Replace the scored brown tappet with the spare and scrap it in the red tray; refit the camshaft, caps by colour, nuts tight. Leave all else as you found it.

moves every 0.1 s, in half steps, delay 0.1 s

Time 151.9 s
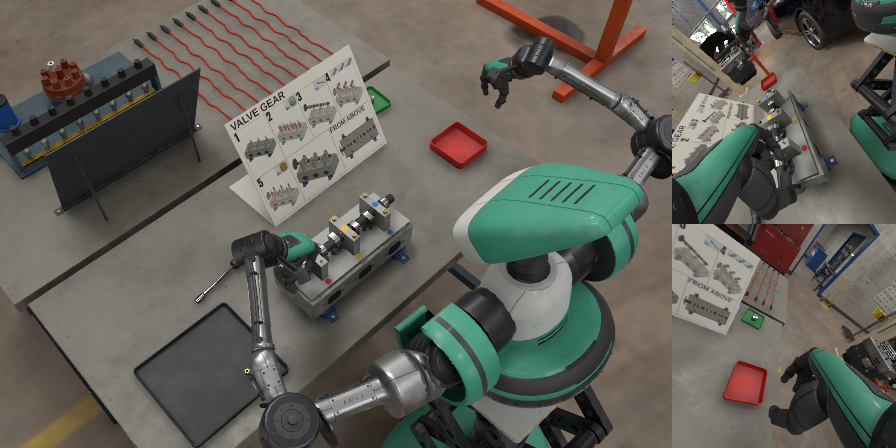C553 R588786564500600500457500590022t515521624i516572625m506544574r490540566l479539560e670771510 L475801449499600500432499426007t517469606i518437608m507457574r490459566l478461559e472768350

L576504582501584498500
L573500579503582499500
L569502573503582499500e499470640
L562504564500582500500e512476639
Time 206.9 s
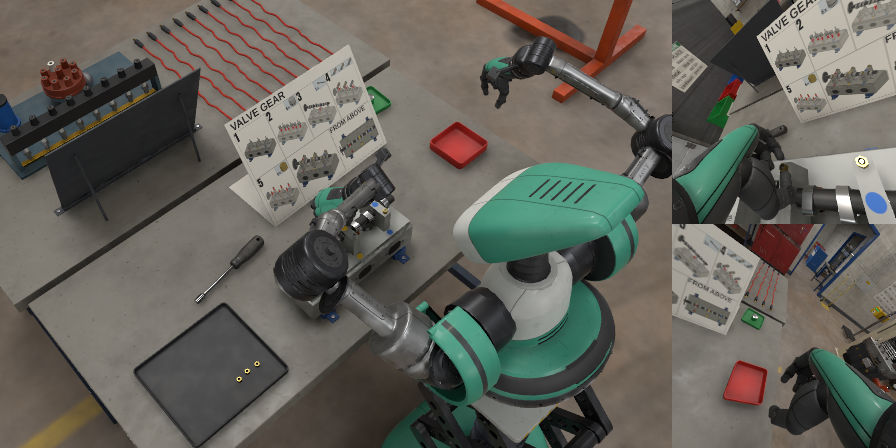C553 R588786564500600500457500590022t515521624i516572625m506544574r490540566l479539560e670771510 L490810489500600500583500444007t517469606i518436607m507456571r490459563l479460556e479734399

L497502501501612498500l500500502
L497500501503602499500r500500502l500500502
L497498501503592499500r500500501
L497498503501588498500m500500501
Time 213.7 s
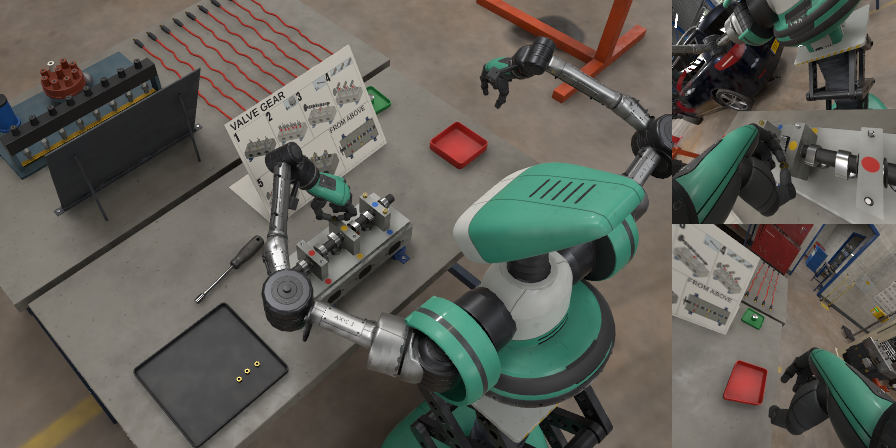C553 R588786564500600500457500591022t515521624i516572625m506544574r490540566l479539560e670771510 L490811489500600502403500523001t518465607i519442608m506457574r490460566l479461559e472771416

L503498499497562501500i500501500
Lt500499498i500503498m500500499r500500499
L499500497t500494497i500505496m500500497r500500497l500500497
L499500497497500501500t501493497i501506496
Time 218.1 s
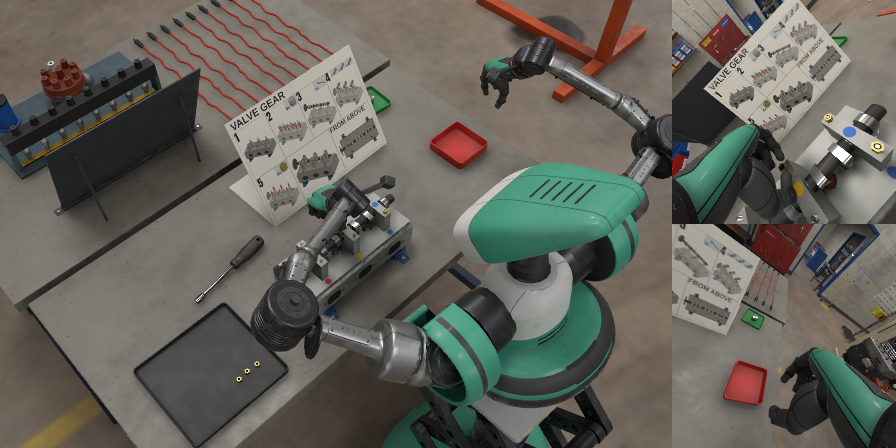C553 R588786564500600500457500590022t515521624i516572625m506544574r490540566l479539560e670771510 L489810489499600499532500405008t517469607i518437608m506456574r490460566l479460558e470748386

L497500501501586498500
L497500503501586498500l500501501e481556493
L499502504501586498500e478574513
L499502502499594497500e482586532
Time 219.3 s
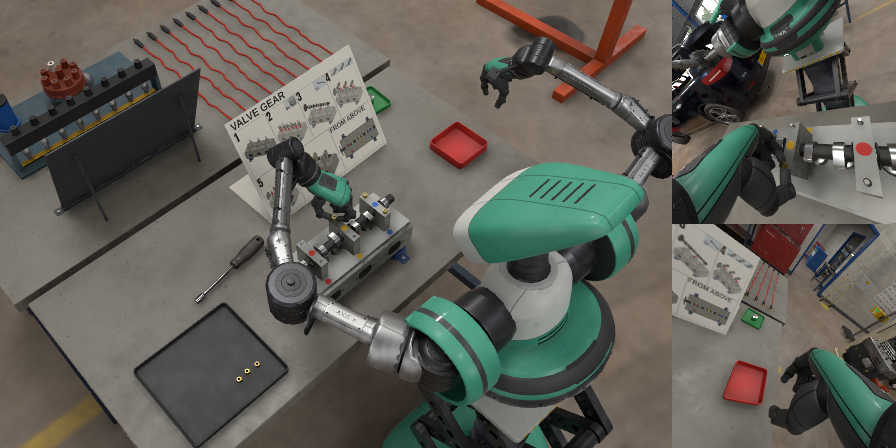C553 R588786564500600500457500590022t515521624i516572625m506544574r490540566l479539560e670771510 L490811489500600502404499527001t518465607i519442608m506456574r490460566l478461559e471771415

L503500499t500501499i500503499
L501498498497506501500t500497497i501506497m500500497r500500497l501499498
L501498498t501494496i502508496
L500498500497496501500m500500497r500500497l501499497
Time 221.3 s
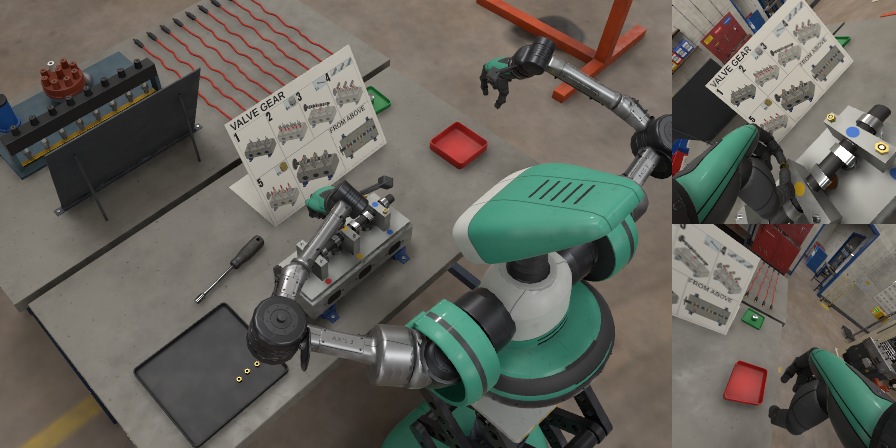C553 R588786564500600500457500590022t515521624i516572625m506544574r490540566l479539560e670771510 L489811488501600500566499425000t518465606i519444608m507455563r490458556l478458551e467756392

L504498500499386504500e532470604
L504498500499386504500
L506498502497386501500e551470602
L506498502497388501500e566448591
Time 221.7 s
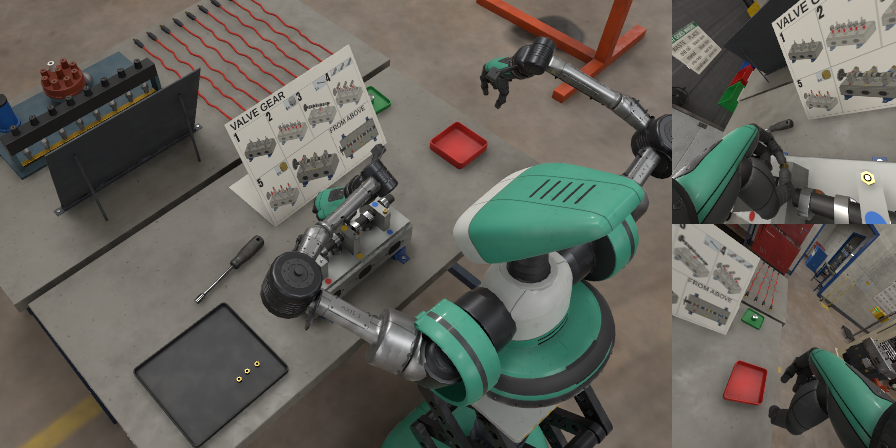C553 R588786564500600500457500590022t515521624i516572625m506544574r490540566l479539560e670771510 L490811488500600501599500489000t517464606i519444608m507455563r490458556l478458551e472752408

L504498500497388501500t501494498r500499500e579434579
L504498500497386501500t501498499i501503499e580448571
L504496501499388502500t500501500i500499500r500501500
L503496503499424502500t500501500r500501500
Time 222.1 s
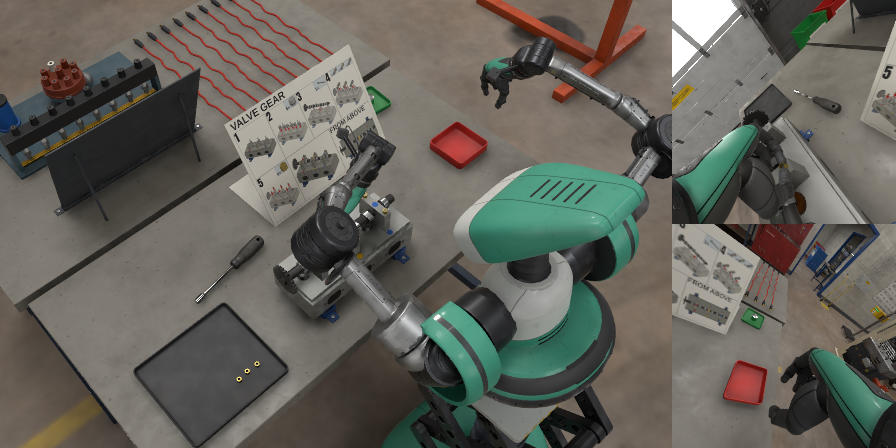C553 R588786564500600500457500591022t515521624i516572625m506544574r490540566l479539560e670771510 L491811488499600501568500573001t517465606i519443608m507455563r490458556l478458551e489742427

L500498500498472499500t500502500i499499499e511506517
L501498498498530499500t500503500i499499499
L501498498500582500500t500505501i499497499
L498498499500608500500t500503500e475468441
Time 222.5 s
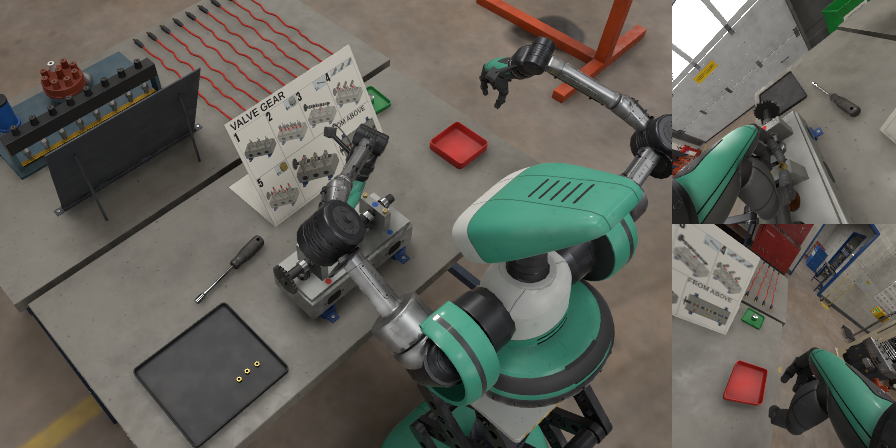C553 R588786565500600500457500590022t515521624i516572625m506544574r490540566l479539560e670771510 L490811488499600500572500570004t517467606i518441608m507455563r490458556l478458551e490742428

L496498499498612499500t501500500i500498500
L496498499498612499500i500498501m500501504r500500503l501502503
L498500499501612498500m500501506r500501503l500501503
L497500501501612498500t500501500m500500506r500501507l501503504
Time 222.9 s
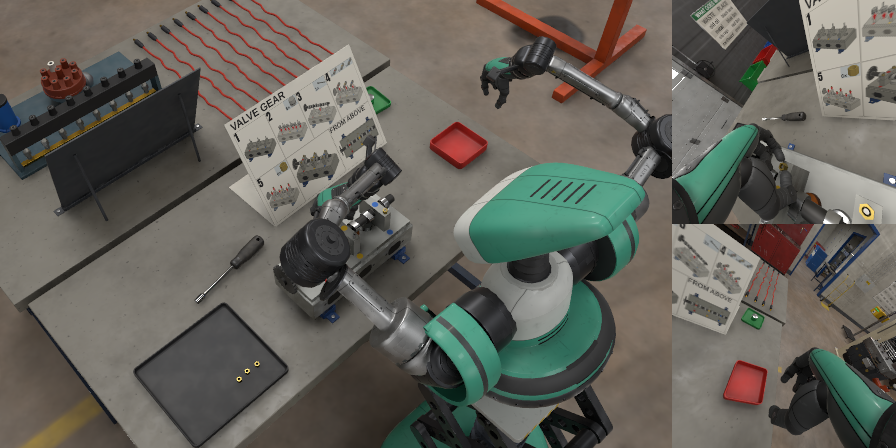C553 R588786564500600500457500590022t515521624i516572625m506544574r490540566l479539560e670771510 L490810488500600499600500494006t518468606i518438608m507456565r490459558l478459552e483737414

L497498501500614500500m500500506l501501505e452528401
L497498501503614499500m500500506
L497500501503612499500r500500502l500500503e464544408
L497502501501604498500r500500502
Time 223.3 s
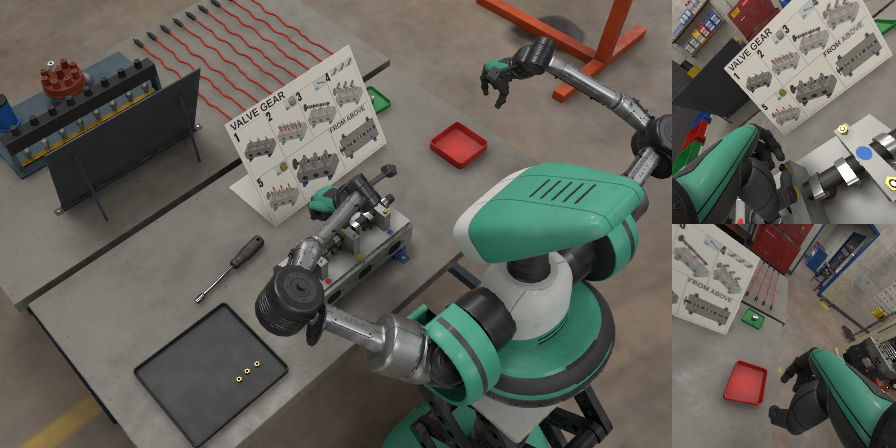C553 R588786564500600500457500590022t515521624i516572625m506544574r490540566l479539560e670771510 L489810489499600499553500415008t518469606i518437608m507456573r490460564l479461558e471745390

L497500501501596498500r500500502l500500502
L497500503503590499500
L499498504503588497500
L499500502501588496500e480568508
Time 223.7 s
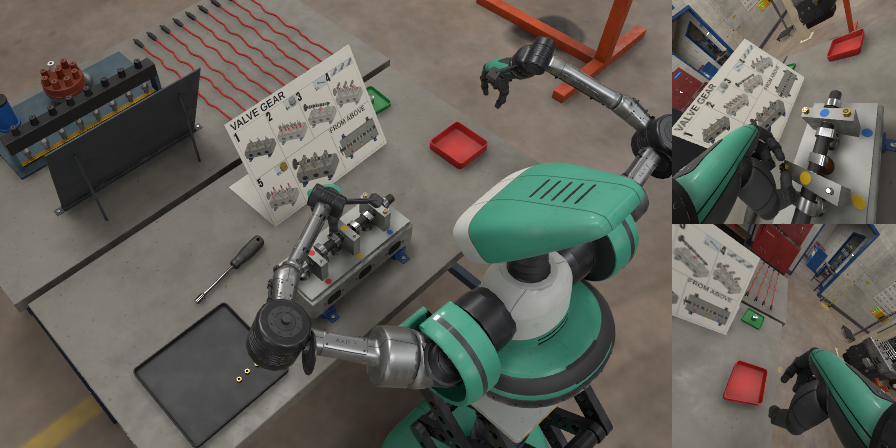C553 R588786564500600500457500590022t515521624i516572625m506544574r490540566l479539560e670771510 L489810489498600500495500400008t518470606i518437608m507456574r490460566l479461560e468752383

L499500502499592497500e482584532
L499502502499600497500
L502502501499608497500
L504502501499612497500i500501500
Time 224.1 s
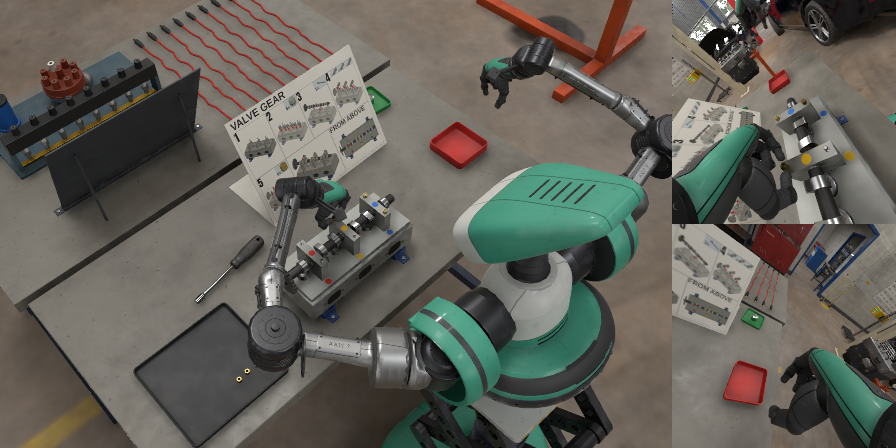C553 R588786564500600500457500590022t515521624i516572625m506544574r490540566l479539560e670771510 L489810489499600500431499427008t518470606i518437608m507456574r490460566l479461560e465766389

L506500502499612497500t500495501i500505500
L504500500498612499500e529508605
L505500498498614499500t500496500i501505500
L505500498498614499500t500498500i500501500e547494603
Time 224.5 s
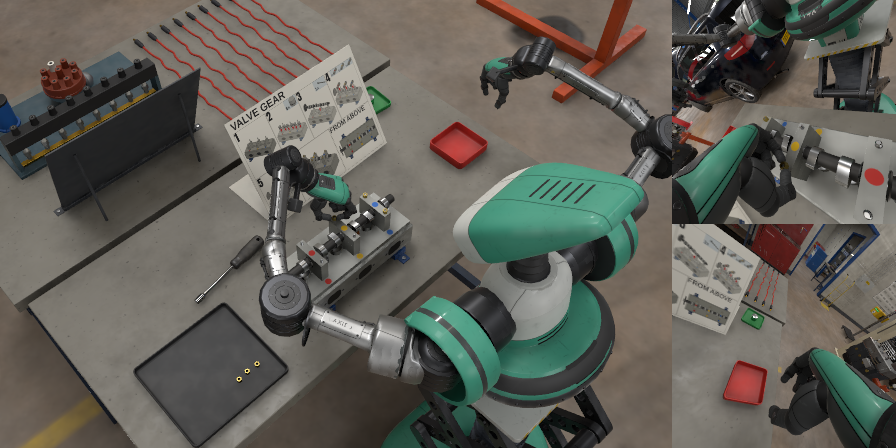C553 R588786564500600500457500591022t515521624i516572625m506544574r490540566l479539560e670771510 L490811489499600501401499513001t518465607i518442609m507456574r490460566l479461560e471771414

L503500499497584501500t500502499i500501499
L503498499497538501500t500500498i500503498m500500499r500500499l500500499
L501500498t500496497i501506497m500500497r500500497l500500497
Lt501494497i502507496l501500497
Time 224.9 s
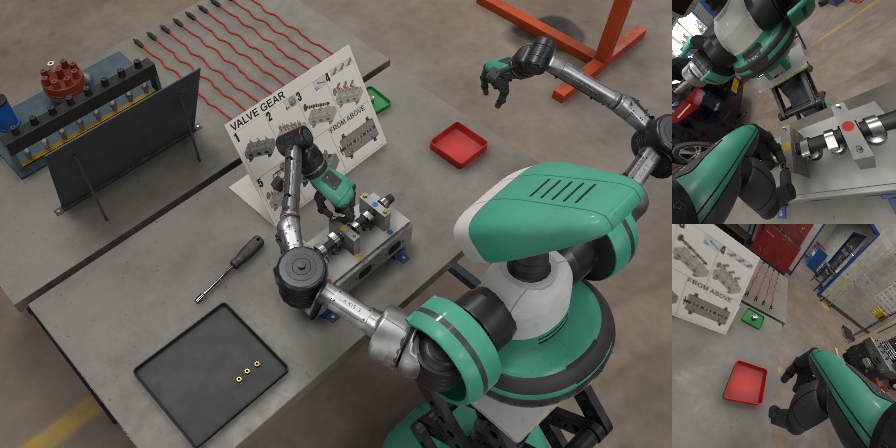C553 R588786565500600500457500590022t515521624i516572625m506544574r490540566l479539560e670771510 L491811489500600501413500548001t518466606i518443608m507456573r490460565l479461559e475770423

Lm500500497r500500497
Lt501493497i501508496m500500497r500500497l501499498
L498498499500490500500m500500497l500500498
L498500499500450500500i501508497m500500497r500500497l500500498
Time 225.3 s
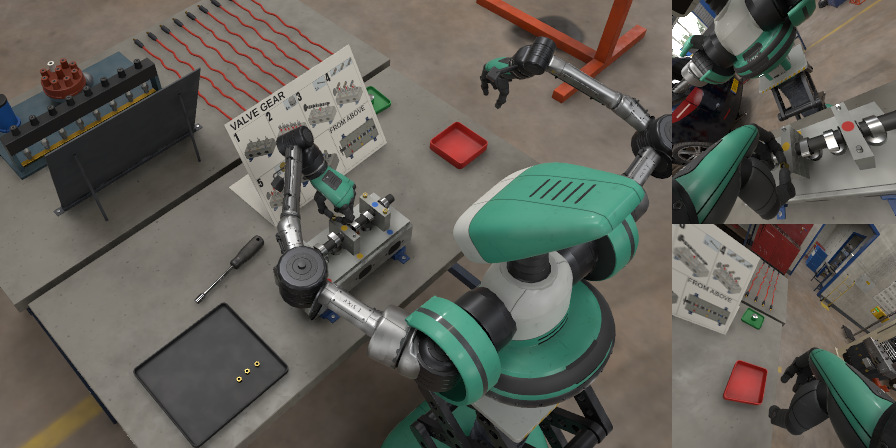C553 R588786564500600500457500590022t515521624i516572625m506544574r490540566l479539560e670771510 L491811489500600500411500546000t518465605i519444608m507456569r490460561l479460555e475770422

L497500501500410500500m500500497r500500497l500500498e462502426
L496500500500390500500m500500497l500499498
L494500498500386500500m500500497r500499498l500499498
L496500499501386498500e472490393
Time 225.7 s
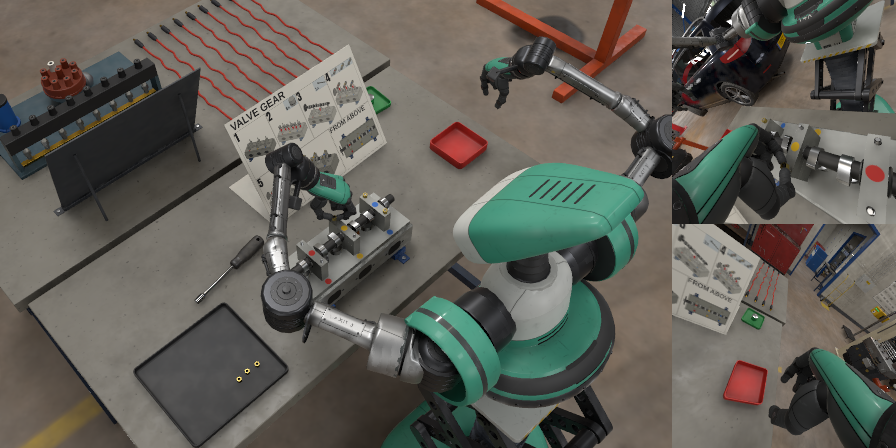C553 R588786564500600500457500590022t515521624i516572625m506544574r490540566l479539560e670771510 L490811489499600499403499475000t518464605i519444608m507456565r490459558l479459553e467771405

L496498499503386499500i501507496m500499498r499499498l500499498
L497498497503390499500
L499498497503394499500
L499496497502400501500r500498499e503466448
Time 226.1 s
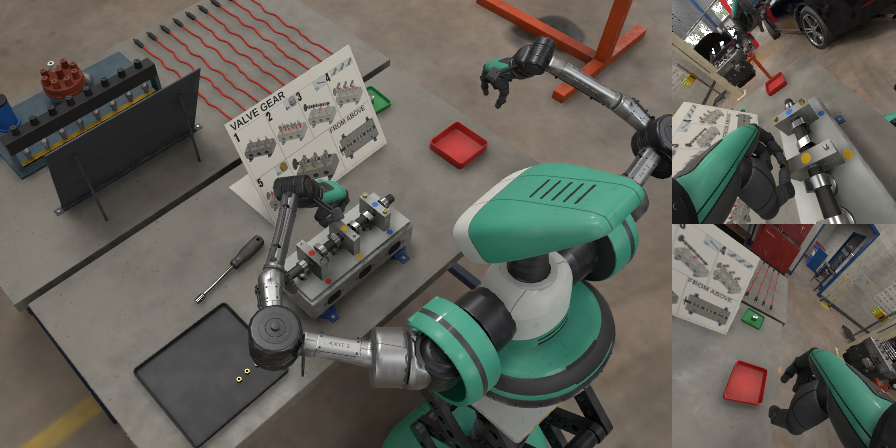C553 R588786564500600500457500590022t515521624i516572625m506544574r490540566l479539560e670771510 L489811489499600499452499412000t517464605i519445608m507455563r490459556l478458551e465767387

L501496498502404501500
L501496498502404501500
L503496499502402501500
L503498499500400500500
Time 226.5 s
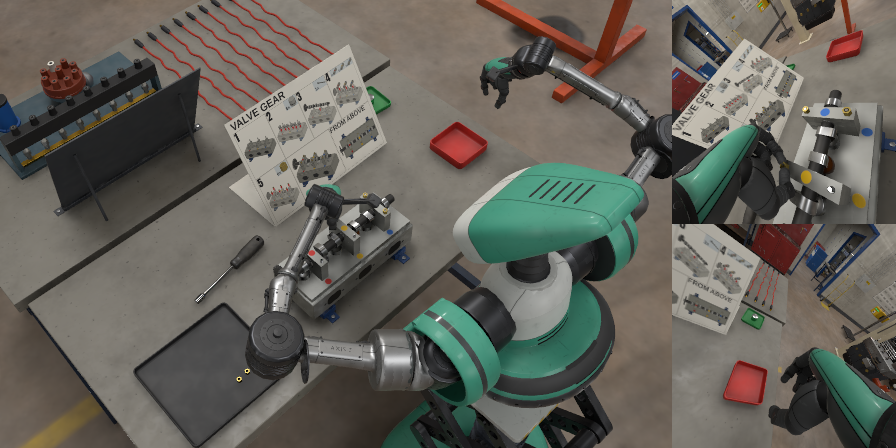C553 R588786564500600500457500590022t515521624i516572625m506544574r490540566l479539560e670771510 L489810489500600500521500402000t517465605i519445608m507455563r490457556l478458551e466760384

L504498500500394500500
L504496500501388503500
L504496500500386504500e526468597
L504496500499386504500
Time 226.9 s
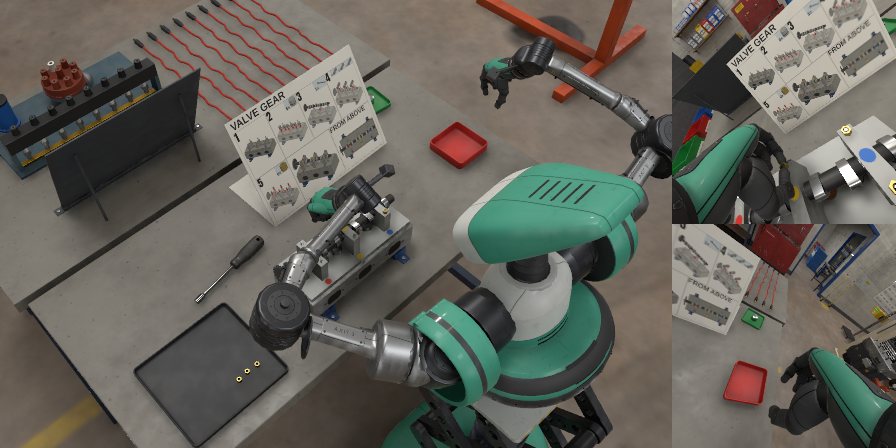C553 R588786564500600500457500590022t515521624i516572625m506544574r490540566l479539560e670771510 L489810488501600501579500439000t517465605i519445608m507455563r490457556l478458551e467756394

L506498502499386502500e542480605
L506498502499386502500e556460596
L506498500497386501500e574438588
L504498500497386501500t502496499i501505498e583434576
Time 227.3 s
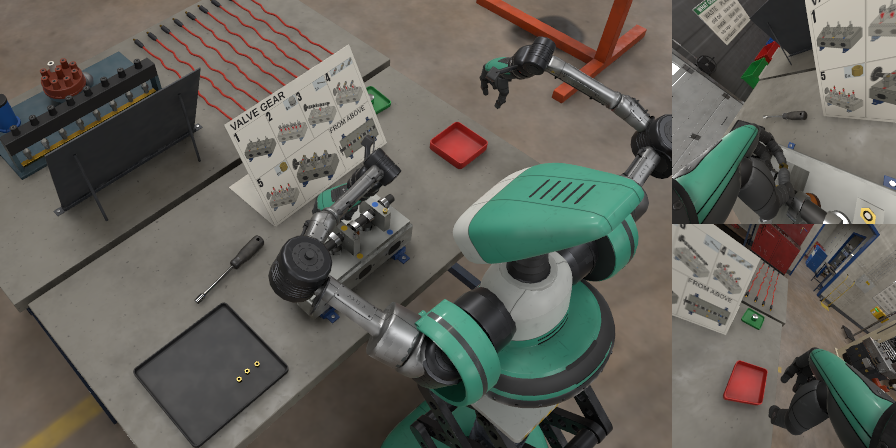C553 R588786564500600500457500590022t515521624i516572625m506544574r490540566l479539560e670771510 L490811488500600501598500518000t517464605i519445608m507455563r490457556l478458551e476750414

L504498501499386502500t500499500i500501500e573462568
L503496503499400502500t500501500i500499500
L501498503500442500500t500502500i500499500
L500500500500494500500i500499499
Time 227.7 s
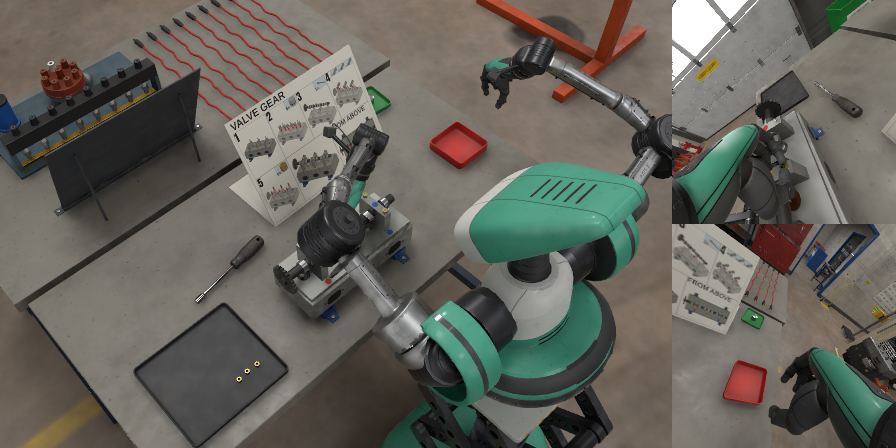C553 R588786564500600500457500591022t515521624i516572625m506544574r490540566l479539560e670771510 L490810488499600500560500580001t517465606i518443609m507455563r490457556l478458551e490742428

L501500498500554500500t500503500i500498499e495480479
L501498498498594499500t500504500i499494499m500501503r500501502l500501501
L499496497498610499500t500503500m500501507r500503503l501503503
L498498499500612500500t501500500m500502507r500502506l501502505
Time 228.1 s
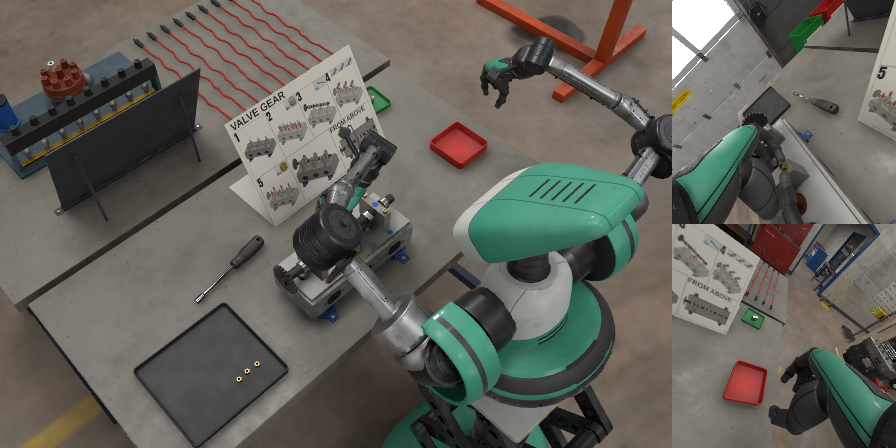C553 R588786564500600500457500590022t515521624i516572625m506544574r490540566l479539560e670771510 L490810488500600500593500537008t517470606i518437607m507456566r490458558l478460552e486739421

L496500500500612500500t501499501m499500506r500501504l500501503
L496498500501612498500m499500504l500500502
L497498501501612498500m500500503r500500502l500499503e454514401
L499498502501612498500i500501500m500500502
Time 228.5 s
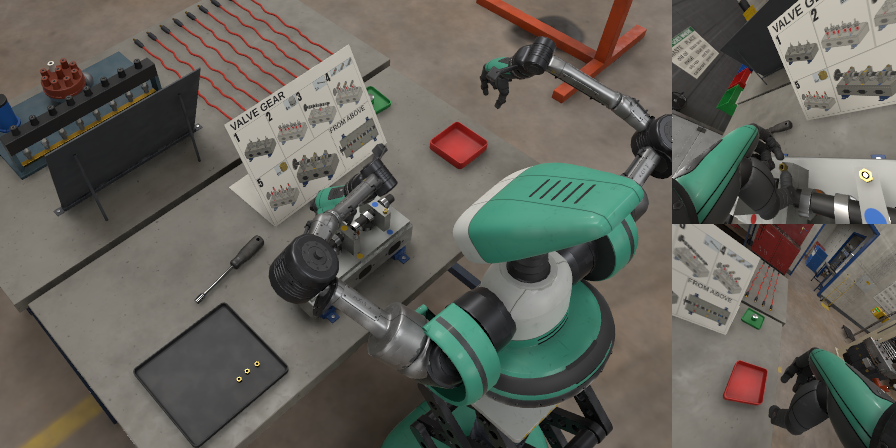C553 R588786564500600500457500590022t515521624i516572625m506544574r490540566l479539560e670771510 L489810488500600500590500455007t518469606i518436607m506457573r490460562l478461556e476740402

L499500502501612498500r500500502
L497502501503610499500r500500502l500500501e468546415
L497500501503602499500r500500502
L497498501503594499500r500500502
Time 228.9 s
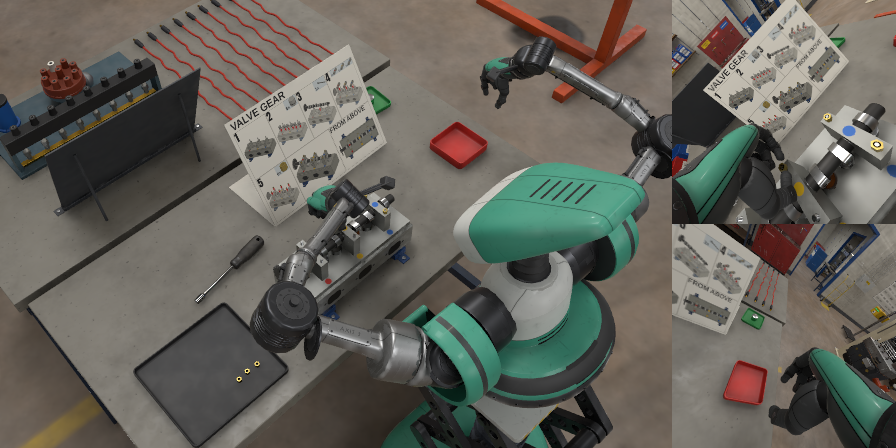C553 R588786564500600500457500590022t515521624i516572625m506544574r490540566l479539560e670771510 L489810489499600499530500404007t518469607i518437608m506457574r490460565l478460559e469748386

L497500503501588498500l501501501
L499500504501586498500e482556496
Re502502501 L499500504500588496500e481574516
L499502502499596497500e483586539
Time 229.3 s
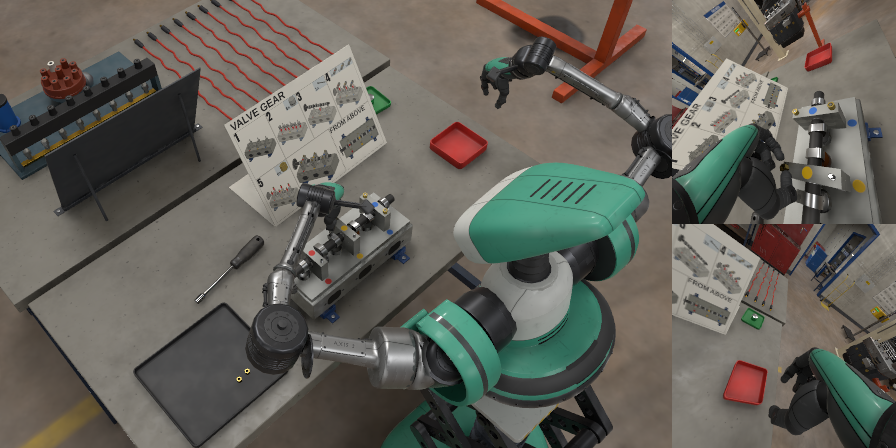C553 R588786564500600500457500590022t515521624i516572625m506544574r490540566l479539560e670771510 L489810489498600500473499404007t518469607i518437608m506457574r490460566l479461559e467756383

L500502500499604497500
L502502501499610497500
L504500501499612497500t500498500i500502500
L506502500499612497500t500495500i501505500e523508603
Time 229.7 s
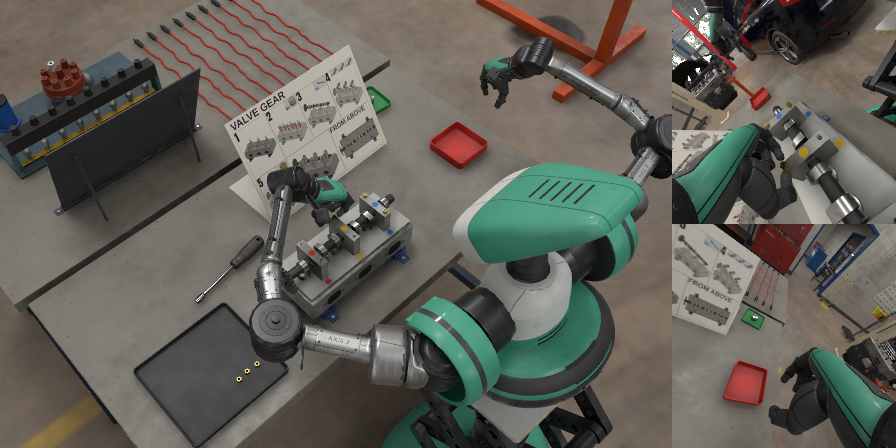C553 R588786564500600500457500590022t515521624i516572625m506544574r490540566l479539560e670771510 L489810489499600501409499459006t518468607i518437608m506457574r490460566l479461559e466771400

L506500500498614499500
L504498500497614501500i501505500
L505500498496606500500t500503500i500505500e547494592
L504500500496566499500i499500500
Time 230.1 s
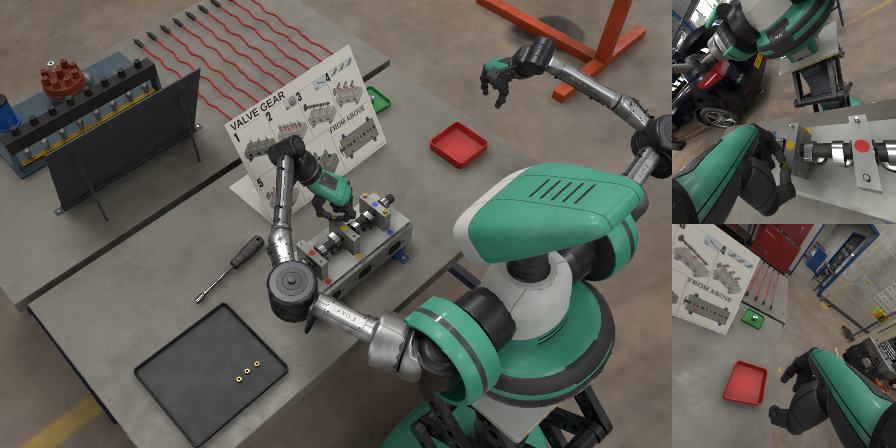C553 R588786564500600500457500591022t515521624i516572625m506544574r490540566l479539560e670771510 L490811489500600501408499539001t518465607i519442608m506457574r490460566l479461559e474771420

L501498498497524501500t500499498i500502498r500500499l500500499
L499500497t500494497i501504497m500500497r500500497l500500497
Lt501492496i502507496l501500497
Li501507497m500500497r500500497
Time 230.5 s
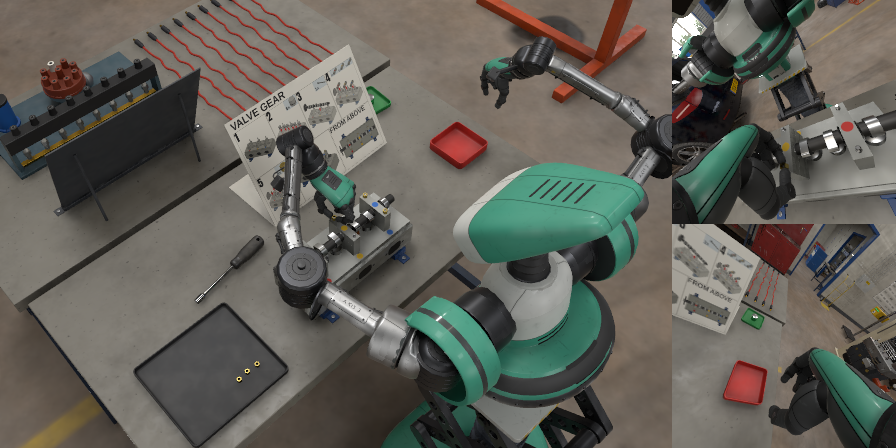C553 R588786564500600500457500590022t515521624i516572625m506544574r490540566l479539560e670771510 L490811489500600501413499549000t518465605i519443607m506457571r490460563l479461557e476770423

Lm500500497r500500497l501499498
L500498500500476500500t501494498m500500497l500500498
L497498501500430500500m500500497r500500497l500500498e470502448
L496500500500398500500m500500497l500500498
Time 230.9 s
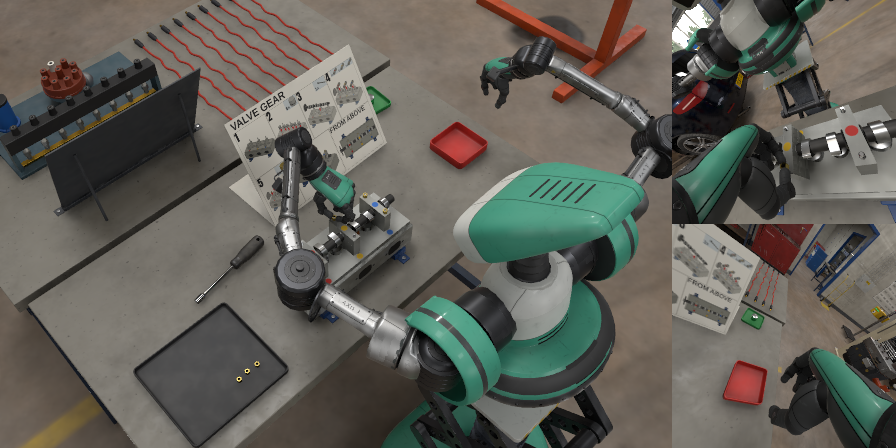C553 R588786565500600500457500590022t515521624i516572625m506544574r490540566l479539560e670771510 L490811489499600500404499527000t518465606i519444607m506457568r490460560l479461555e473771418

L496500500502388501500t500493497i501507497m500500497r500499497l500499498e459500399
L496500499503386499500
L496498499503386499500m500499498l500499498e475488395
L496498499501390498500t501493497m500499498r499499498
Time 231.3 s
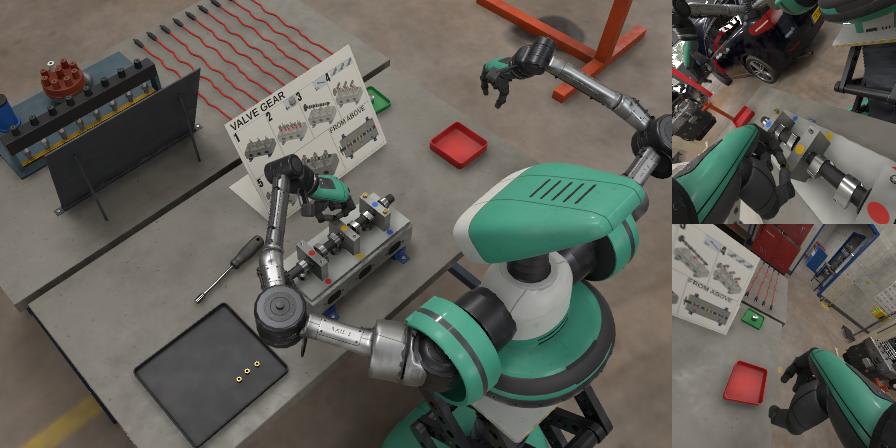C553 R588786564500600500457500590022t515521624i516572625m506544574r490540566l479539560e670771510 L490810489499600500410499456000t517465606i519444608m506457565r490459558l479460553e467770402

L496498499503394499500
L499498497502396501500e500472438
L499498497502400501500i501508496m500499499r500498499l500499499
L501498498500406500500
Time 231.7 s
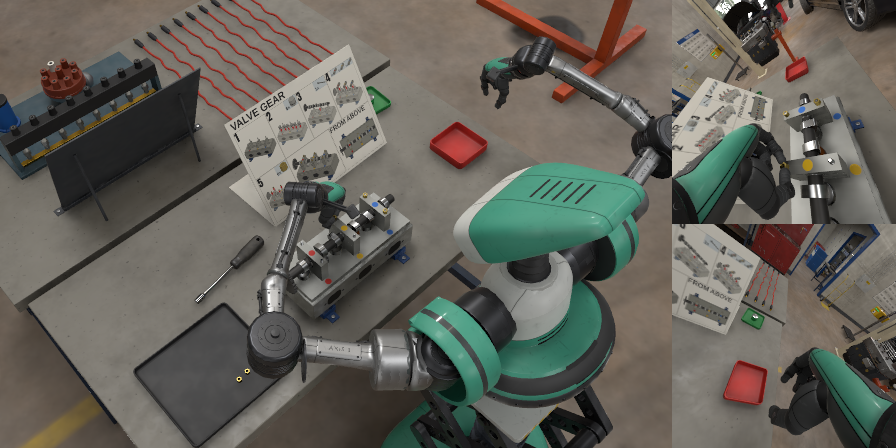C553 R588786564500600500457500590022t515521624i516572625m506544574r490540566l479539560e670771510 L489810489499600500467499406000t517465606i519444608m506456563r490458556l478459551e465766386

L503498499500406500500e506466500
L503498499500402500500
L503498499499398502500
L504498500499392502500
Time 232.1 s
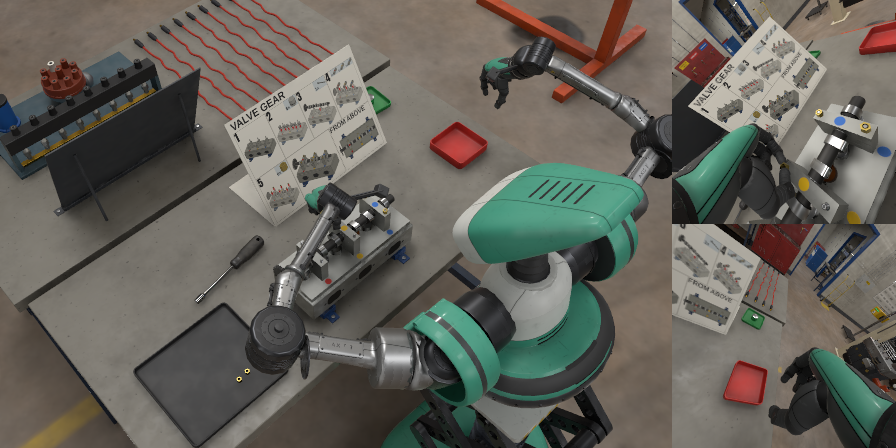C553 R588786564500600500457500590022t515521624i516572625m506544574r490540566l479539560e670771510 L489810488501600500546500411000t517465606i518444608m506455562r490457556l478458550e466758387

L504498500499388504500
L504498500499386504500
L506500500499386504500e537480608
L506500500497388501500e549472604
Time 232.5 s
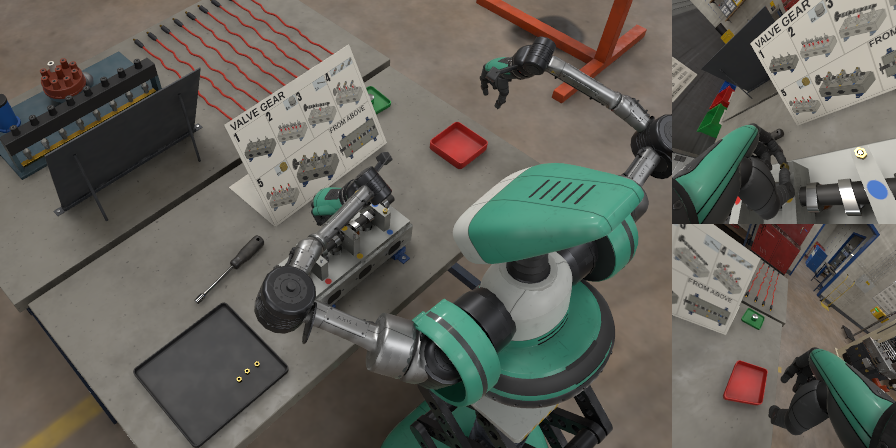C553 R588786564500600500457500590022t515521624i516572625m506544574r490540566l479539560e670771510 L489810488500600501597500475000t517465606i518444608m506455562r490457556l478458550e472753407

L506500500497388501500e562452591
L506500502497386501500e576438582
L504498501497386501500t501497499i501503498e582442573
L504498501498386499500t500501500i500499500e562480564
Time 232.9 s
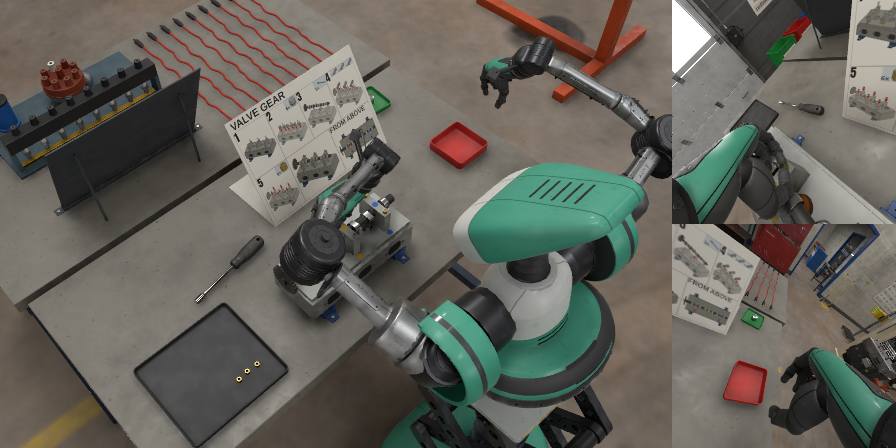C553 R588786564500600500457500591022t515521624i516572625m506544574r490540566l479539560e670771510 L490810488500600501584500554000t517464606i519444608m506455562r490457556l478458550e486742424

L504498501498416499500t500502500
L501498503498462499500t500502500i499499500
L500498500498520499500t500503500i499498500
L501500498500574500500t500504501i499497500e489476468
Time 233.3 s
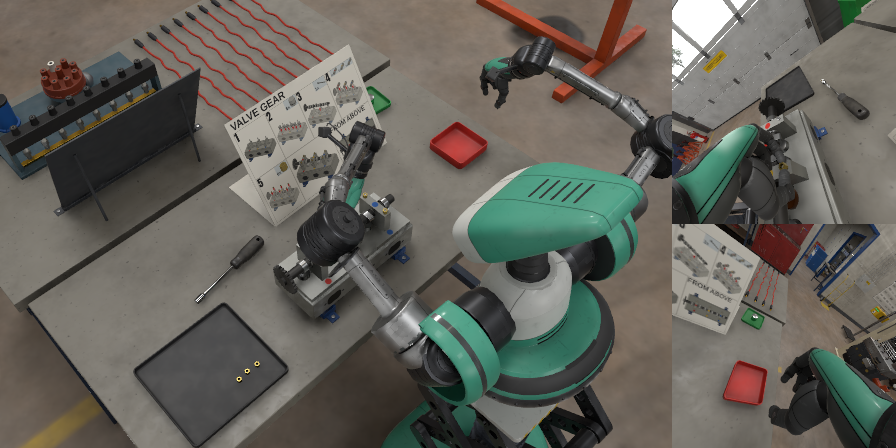C553 R588786565500600500457500590022t515521624i516572625m506544574r490540566l479539560e670771510 L490810488500600500564500577004t516467606i518442608m506455562r490457556l478458550e490743428

L501498498500604500500i499494499m500501505r500501502l500501501
L499496497500612500500t501501500i500496499m500501506r500502506l501502505e471472434
L496498499500612500500i500498500m500500506r500502504l500502504
L496500500500612500500m500500506r500503504l501501506
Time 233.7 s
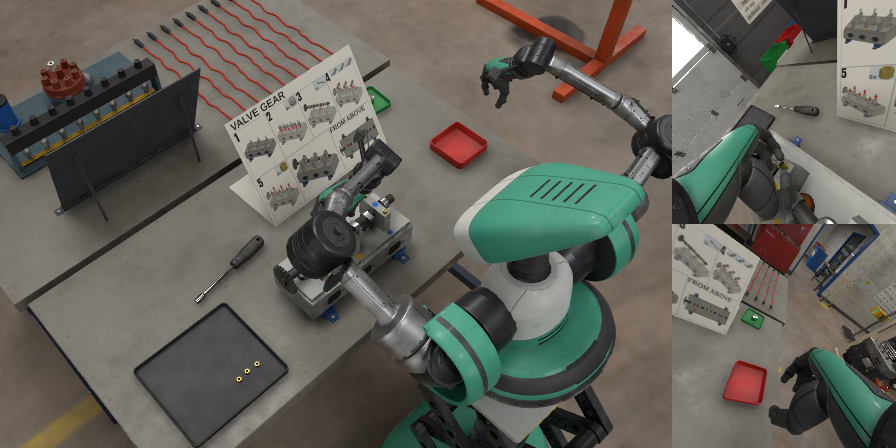C553 R588786564500600500457500590022t515521624i516572625m506544574r490540566l479539560e670771510 L490810488500600500600500508008t517469606i518437608m506456568r490459560l478460554e483737415

L497498501500612500500m500501505r500502504
L497498501500612500500m500501504l501500504
L497498501501612498500m500500502l500500502e455536402
L497500501501612498500r500500502
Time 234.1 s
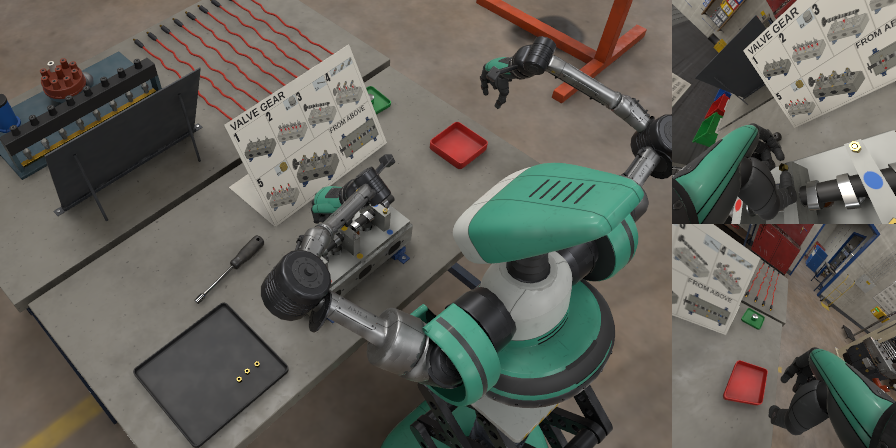C553 R588786564500600500457500590022t515521624i516572625m506544574r490540566l479539560e670771510 L489810489499600499573500431008t517469606i518437608m506457573r490461564l479461559e473743395

L497500501501606498500m500500501
L497502501501598498500r500499501e480544445
L497500503501592496500r500499501
L499500504501588496500
